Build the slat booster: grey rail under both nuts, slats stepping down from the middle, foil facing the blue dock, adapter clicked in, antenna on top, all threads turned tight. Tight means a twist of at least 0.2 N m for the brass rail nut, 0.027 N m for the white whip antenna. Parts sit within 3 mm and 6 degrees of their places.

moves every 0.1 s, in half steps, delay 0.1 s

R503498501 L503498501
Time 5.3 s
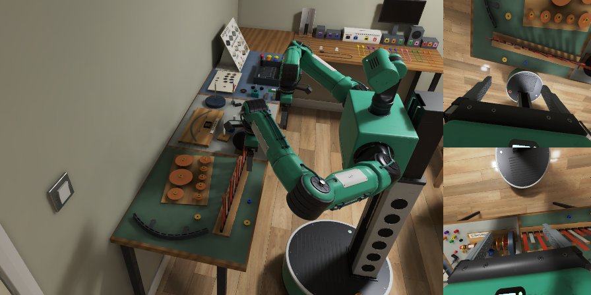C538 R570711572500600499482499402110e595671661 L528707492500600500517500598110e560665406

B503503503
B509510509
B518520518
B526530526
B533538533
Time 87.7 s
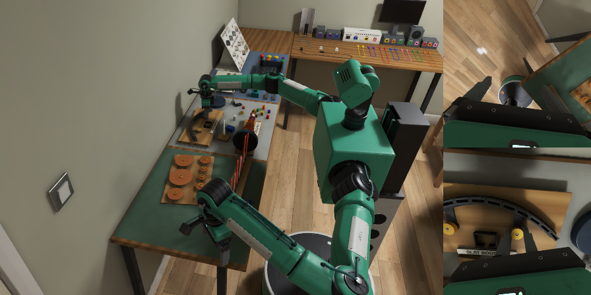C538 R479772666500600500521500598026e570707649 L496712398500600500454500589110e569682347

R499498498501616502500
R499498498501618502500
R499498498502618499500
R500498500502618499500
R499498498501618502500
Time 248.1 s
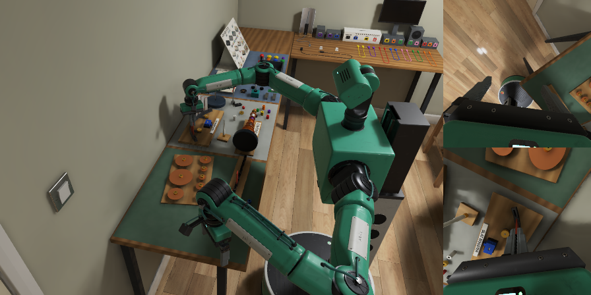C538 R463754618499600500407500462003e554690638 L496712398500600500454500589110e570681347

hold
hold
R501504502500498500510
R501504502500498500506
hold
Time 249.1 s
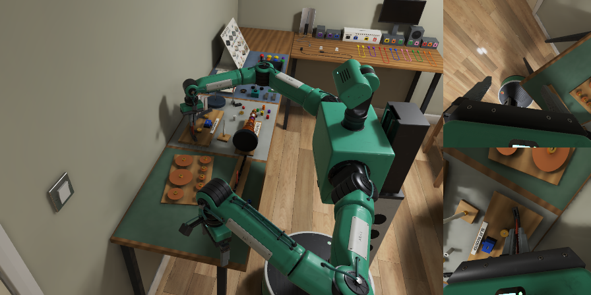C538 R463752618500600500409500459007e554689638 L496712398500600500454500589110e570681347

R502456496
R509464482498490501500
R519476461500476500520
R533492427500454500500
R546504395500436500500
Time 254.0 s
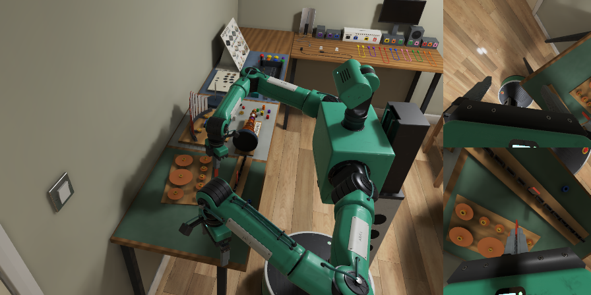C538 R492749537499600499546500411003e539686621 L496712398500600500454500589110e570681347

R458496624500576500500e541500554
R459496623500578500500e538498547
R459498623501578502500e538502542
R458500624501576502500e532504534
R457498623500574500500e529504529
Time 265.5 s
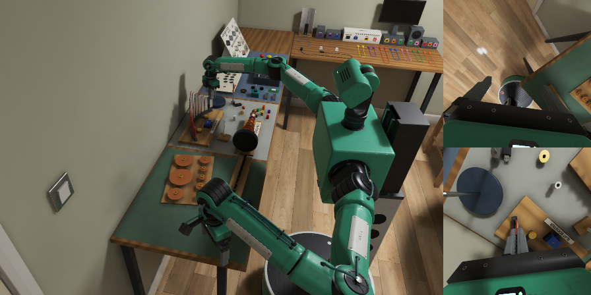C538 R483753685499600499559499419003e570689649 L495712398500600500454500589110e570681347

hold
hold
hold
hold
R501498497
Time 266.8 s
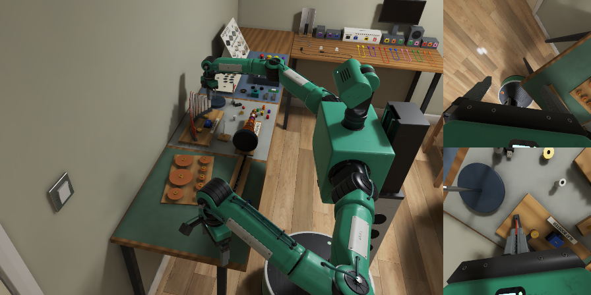C538 R483753685499600499560500420003e570689649 L496712398500600500454500589110e570681347

R507502503
R504504502
R502502499
R501502497
R501502497
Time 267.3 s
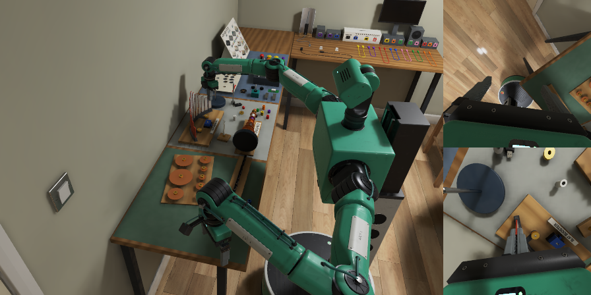C538 R483754685499600499560500420003e570690649 L496712398500600500454500589110e570681347

R501502497
R502502499
R502504499
R502504499
R501502497
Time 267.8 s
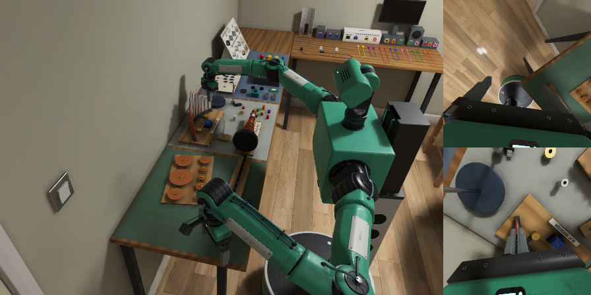C538 R483756685499600499559500420003e569690649 L496712398500600500454500589110e570681347

hold
hold
R502506499
R502512499
R502516499
R502514499
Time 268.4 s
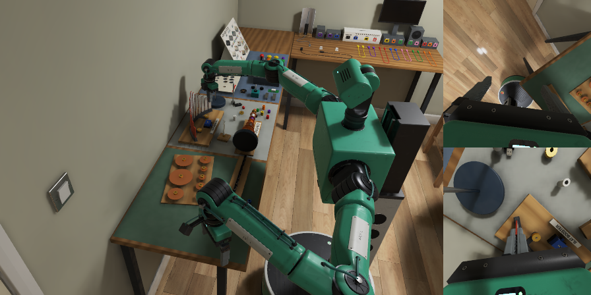C538 R483758685499600499560500420003e569691649 L496712398500600500454500589110e570681347

R502508499500496500500
R502502499500492500500
R502502499500492500500
hold
hold
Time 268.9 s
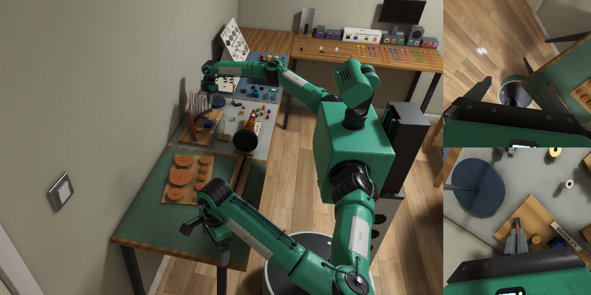C538 R483759685499600499563500422003e569692649 L496712398500600500454500589110e570681347

R502502499500500500510
R502502499500500500506
hold
hold
hold
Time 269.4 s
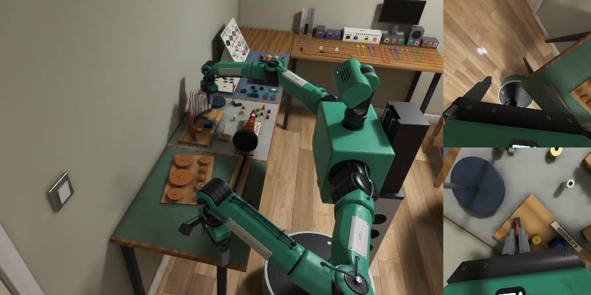C538 R483760685500600499563500422007e569692649 L496712398500600500454500589110e570681347

R502486499
R502474499
R502462499
R506454498
R518456498
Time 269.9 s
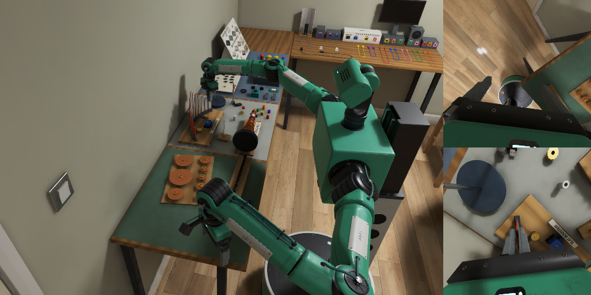C538 R483752685499600499563500422007e570689649 L495712398500600500454500589110e570681347

R536460496
R568460493
R594458490
R602458490
R593462488
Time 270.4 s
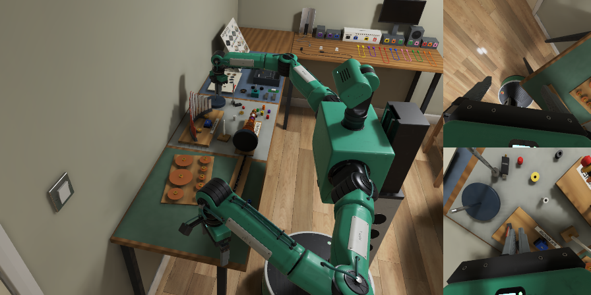C538 R501742683499600500563500422007e592686659 L496712398500600500454500589110e570681347

R573472490
R550480493
R527488497
hold
hold
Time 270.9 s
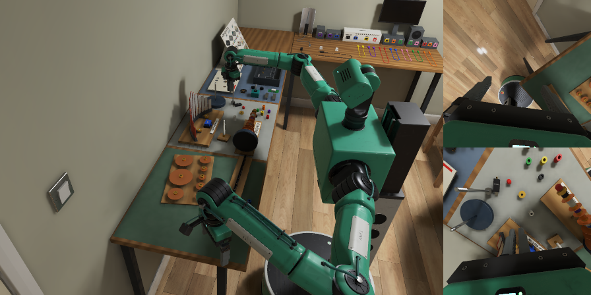C538 R513737682499600500563500422007e604688662 L496712398500600500453500589110e570681347

hold
R503498498
B500499499
B501496492
B503489480
B505481465
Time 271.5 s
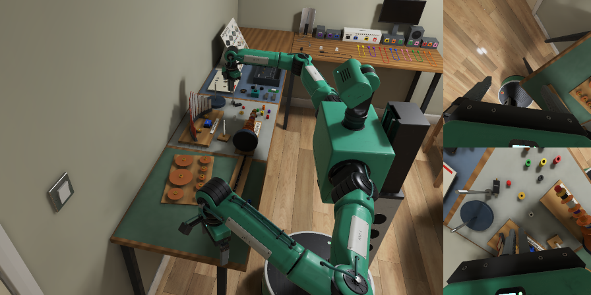C538 R518737686500600500560500420007e608688664 L493712403500600500456500590110e565681351

B506473452
B507467442
B508463434
B508460429
B508459427
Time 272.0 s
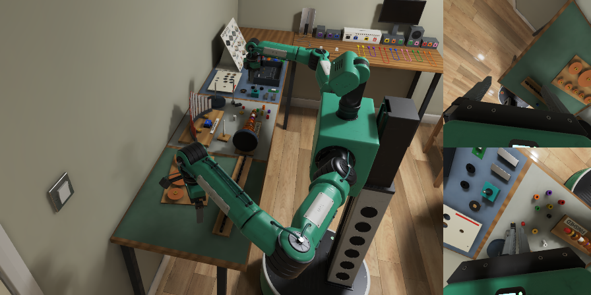C538 R555738722500600500544500410007e645688684 L475712449500600500474500597110e533681388

B508460428
B508463432
B507467440
B506473450
B504479462
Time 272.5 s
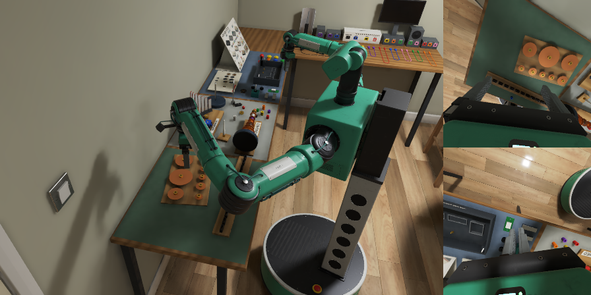C538 R612738754499600499520499402007e688688694 L467712510500600500499500600110e508681434

B503487477
B501495491
hold
hold
hold
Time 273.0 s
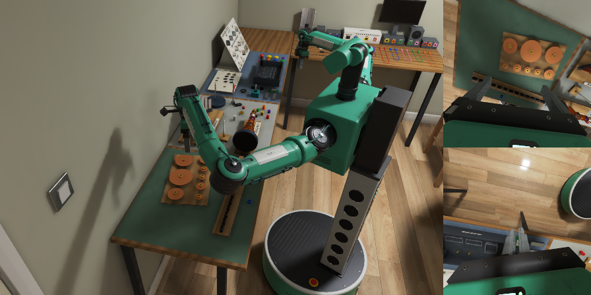C538 R626737758499600500514500401007e695688695 L467712523500600500505500600110e506681442

hold
R482500481499498503525 L503498501
R457496454499496506500
R432494430498496508500
R411496417496496512500
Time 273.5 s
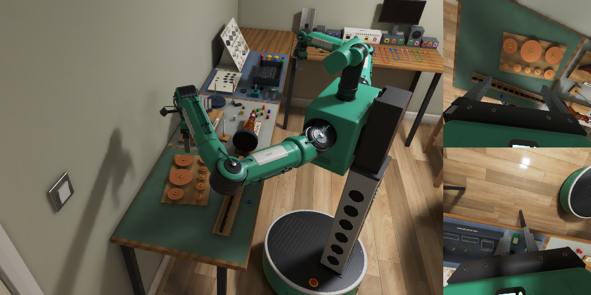C538 R620737753497600499516500401032e695688695 L468712524500600500505500600110e506681442

R397498415496494512500
R391500419496494512500e454484514
R384500426494494513500
R381502433496494515500
R380516438497494514500
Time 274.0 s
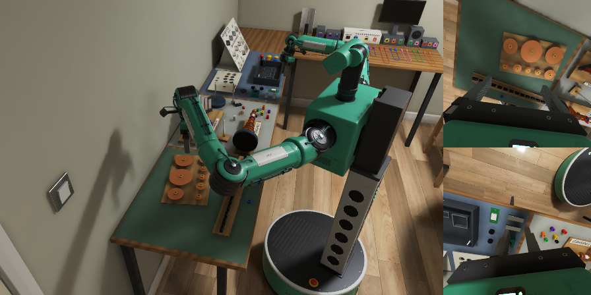C538 R590738732486599495521498402032e683685699 L468712523500600500505500600110e505681442

R382530446497494514500
R384548452497492514500
R389560459497492514500e416514510
R392572464496494515500e413520507
R398578469498494516500e416526503
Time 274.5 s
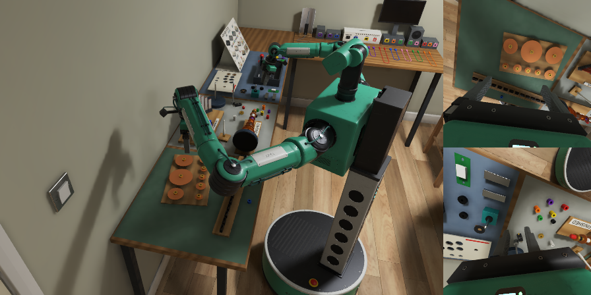C538 R556752718473596490528498404032e661688702 L467712523500600500505500600110e506681442

R402580472498494516500
R408576474499494513500
R427562481499496510500
R452540489500498507500
R478518496
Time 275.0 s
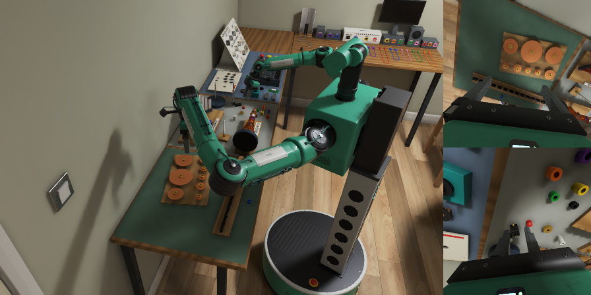C538 R534770711465593487533500406032e643696701 L467712523500600500505500600110e506681442

hold
R503498501501500502500
R503498501
R499502503
R492514506501498502500
